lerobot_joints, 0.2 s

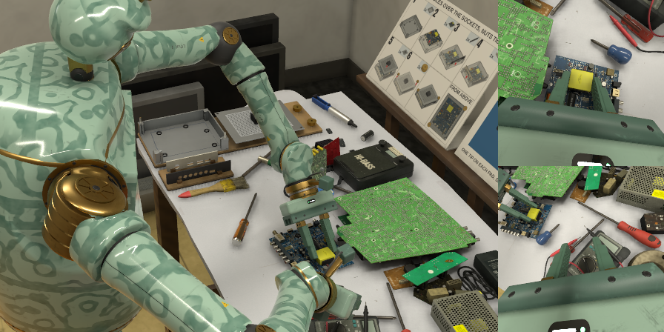R joints 75 49 -102 112 35 -34 -121, 504 -110 103, 52 53 -67, 71 -71 0, 40. L joints 92 32 -136 84 -3 13 -107, 521 118 28, 21 -64 -74, -95 -32 0, 37. Torso joints 318. Base. Camera 159 -1186 1159, 13 82 -56, 99 -15 0
{"right_j1.pos": 74.9, "right_j2.pos": 49.1, "right_j3.pos": -101.6, "right_j4.pos": 112.0, "right_j5.pos": 35.2, "right_j6.pos": -34.5, "right_j7.pos": -120.9, "right_grip.pos": 36, "left_j1.pos": 92.2, "left_j2.pos": 31.7, "left_j3.pos": -135.7, "left_j4.pos": 83.9, "left_j5.pos": -3.3, "left_j6.pos": 13.1, "left_j7.pos": -106.6, "left_grip.pos": 34, "t1.pos": 317.7, "forward.pos": 0.0, "left.pos": 0.0, "turn_left.pos": 0.0}

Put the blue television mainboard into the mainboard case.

{"right_j1.pos": 74.9, "right_j2.pos": 49.2, "right_j3.pos": -101.6, "right_j4.pos": 112.0, "right_j5.pos": 35.1, "right_j6.pos": -34.5, "right_j7.pos": -120.9, "right_grip.pos": 36, "left_j1.pos": 96.1, "left_j2.pos": 32.6, "left_j3.pos": -137.7, "left_j4.pos": 88.8, "left_j5.pos": -2.8, "left_j6.pos": 10.9, "left_j7.pos": -104.4, "left_grip.pos": 0, "t1.pos": 317.7, "forward.pos": 0.2, "left.pos": -0.1, "turn_left.pos": 0.0}
